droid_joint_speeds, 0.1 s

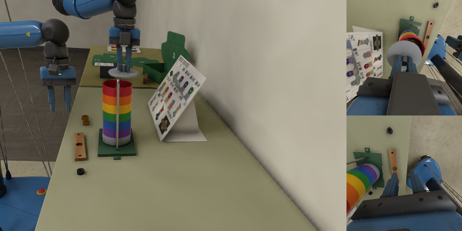R joints -14 5 94 -4 -97 -121, 470 -133 162, 5 -5 -100, -71 -70 0, 34. L joints -20 36 70 0 -106 -39, 604 24 283, 0 0 -100, -86 -51 0, 18. Torso joints 825. Base. Camera 1046 -815 513, -27 88 -38, 94 33 9

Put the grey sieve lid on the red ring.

[0.01, 0.01, -0.01, 0.00, 0.01, -0.01, 0.64, -0.09, -0.05, -0.08, 0.00, 0.13, 0.09, 1.00, 0.001, 0.000, 0.000, 0.00]
